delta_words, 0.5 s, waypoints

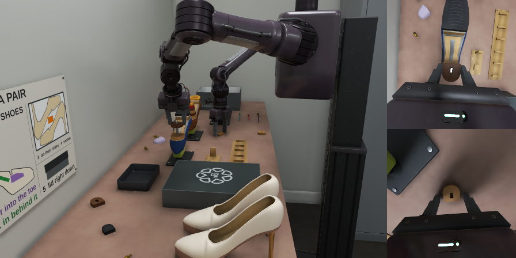R 122 489 1538, 0 100 0, 70 0 71, 59. L -70 335 1199, 6 93 37, 99 0 -16, 45. Base. Camera 507, -1 29 96, 100 2 0

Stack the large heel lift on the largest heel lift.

R down 1 tipaway 0 L down 35 tipaway 0 close 9 B500500500
